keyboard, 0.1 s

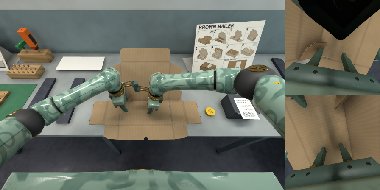R 38 585 325, -14 99 0, 2 0 100, 43. L -87 556 330, 20 98 4, 3 3 -100, 60. Base. Head 0 55. Camera 601, 0 82 57, 100 0 0

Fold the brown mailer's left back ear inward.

L> d2 f4 w5 j1
